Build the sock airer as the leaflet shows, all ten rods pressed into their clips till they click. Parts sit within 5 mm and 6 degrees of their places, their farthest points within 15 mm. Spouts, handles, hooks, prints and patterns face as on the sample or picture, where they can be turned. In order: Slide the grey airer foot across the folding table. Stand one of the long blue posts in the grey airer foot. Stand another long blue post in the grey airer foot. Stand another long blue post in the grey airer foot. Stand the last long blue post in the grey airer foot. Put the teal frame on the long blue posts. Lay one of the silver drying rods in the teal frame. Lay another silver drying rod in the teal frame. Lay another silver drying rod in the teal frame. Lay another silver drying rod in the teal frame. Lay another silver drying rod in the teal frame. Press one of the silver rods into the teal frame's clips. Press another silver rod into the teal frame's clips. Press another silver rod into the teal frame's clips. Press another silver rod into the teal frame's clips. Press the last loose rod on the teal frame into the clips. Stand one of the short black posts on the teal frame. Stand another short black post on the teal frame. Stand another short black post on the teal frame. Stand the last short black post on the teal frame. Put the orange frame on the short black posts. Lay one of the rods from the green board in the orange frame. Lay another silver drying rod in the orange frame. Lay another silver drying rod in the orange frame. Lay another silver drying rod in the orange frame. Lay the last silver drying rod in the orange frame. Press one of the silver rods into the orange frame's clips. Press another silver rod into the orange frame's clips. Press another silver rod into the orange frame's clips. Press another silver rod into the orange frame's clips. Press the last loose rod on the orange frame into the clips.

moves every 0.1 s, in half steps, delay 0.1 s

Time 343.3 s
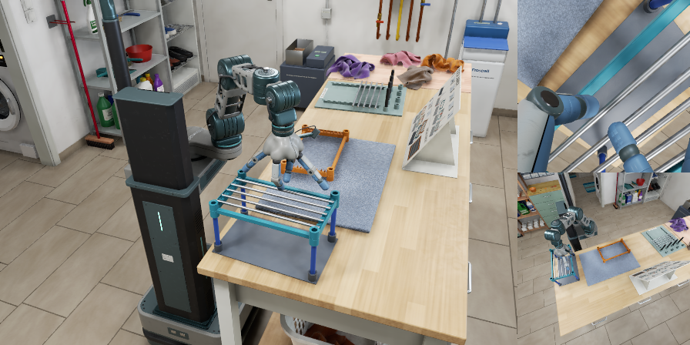C533 R514684516500600500458500409020t500481658i623500639m500519657r377500639e480626579

hold
hold
Rt500506500m500495500
hold
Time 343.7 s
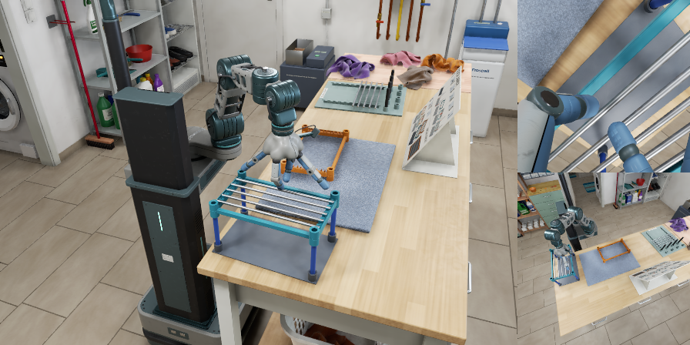C533 R514684516500600500458500409018t500482658i624500638m500518658r376500638e479626579

Rt500506500m500495500
Rt500506500m500494500
Rt500506500m500495500
Rt500506500m500494500
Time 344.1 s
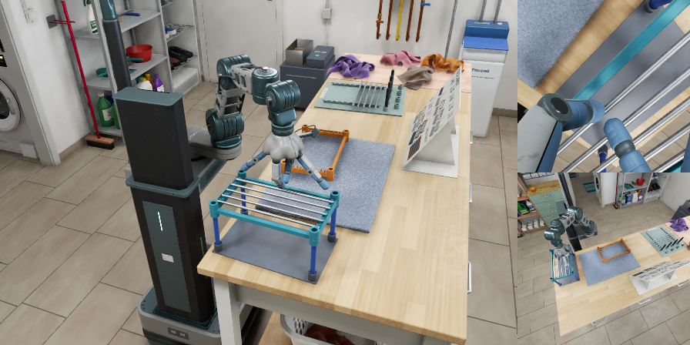C533 R514684516500600500458500409003t500490658i624500638m500511658r376500638e479626579

Rm500494500
Rt500505498m500493497
R501506498t500514492i497500502m500480488r503500503
R499516497t500508496i493500506m500490494r507500506
